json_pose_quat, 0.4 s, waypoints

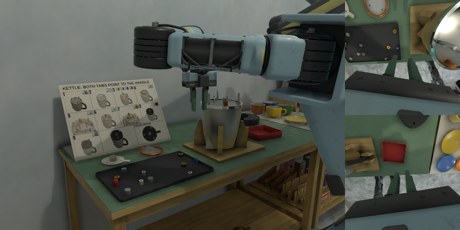R 393 -329 297, -1 0 -100, 1 -100 0, 16. L 437 156 200, -1 0 -100, -45 -89 1, 29. Base. Camera -159 874 395, 69 -68 -23, -70 -71 0
{"right": {"position": [0.393, -0.329, 0.297], "rotation": [0.001, -1.000, -0.003, 0.006], "gripper": 0.016}, "left": {"position": [0.437, 0.156, 0.200], "rotation": [0.001, 0.973, -0.230, -0.006], "gripper": 0.029}, "base": [0.000, 0.000, 0.000]}

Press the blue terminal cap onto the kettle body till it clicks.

{"left": {"position": [0.417, 0.191, 0.066], "rotation": [-0.002, 0.997, -0.077, -0.005]}}
